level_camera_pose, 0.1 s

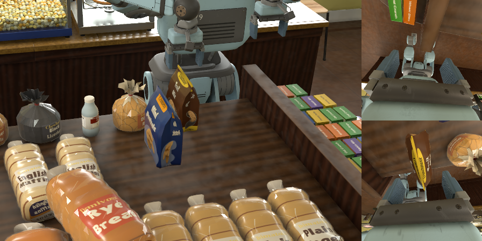R 40 730 1568, 0 100 0, -96 0 -29, 85. L 321 705 1769, 0 100 0, -95 0 -30, 94. Camera 941, 2 51 86, 100 -4 0
R510683642500600500404500471085 L580676692500600500405500470094

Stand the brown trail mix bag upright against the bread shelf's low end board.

R510688642500600500404500471084
